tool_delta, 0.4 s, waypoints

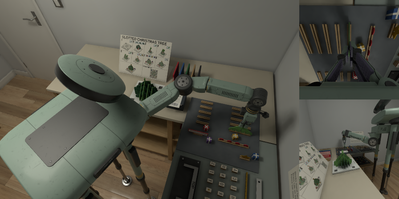R 455 996 590, 0 100 0, -34 0 -94, 2. Base. Camera 1097, -7 77 63, 100 9 0

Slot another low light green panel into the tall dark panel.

R368475427500500450498 B500500500
